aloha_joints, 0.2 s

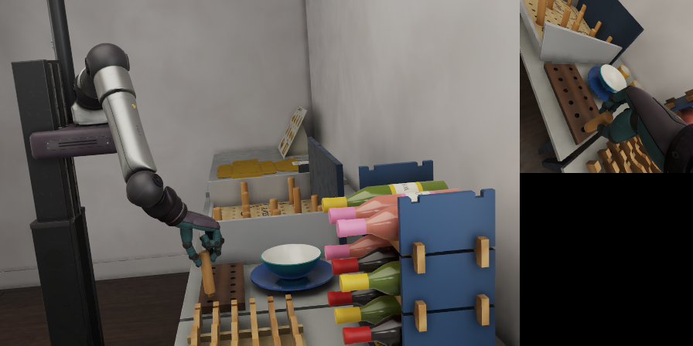R joints 69 80 2 59 -134 -63 46, 378 -444 129, 8 6 -99, 81 58 10, 18, tips 14 29 124, 24 61 126, 7 62 125, -9 40 62, -21 40 56. Torso joints 873. Base. Camera 497 -1664 556, 2 98 -19, 100 -4 -8
[1.202, 1.400, 0.033, 1.025, -2.345, -1.095, 0.805, 0.19, 0.014, 0.029, 0.124, 0.024, 0.061, 0.126, 0.007, 0.062, 0.125, -0.009, 0.040, 0.062, -0.021, 0.040, 0.056, 0.873, 0.000, 0.000, 0.000]

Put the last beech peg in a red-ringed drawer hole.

[1.191, 1.249, 0.029, 1.151, -2.351, -1.118, 0.822, 0.03, 0.016, 0.040, 0.122, 0.023, 0.053, 0.124, 0.006, 0.059, 0.123, -0.009, 0.040, 0.059, -0.021, 0.040, 0.055, 0.872, 0.000, 0.000, 0.000]
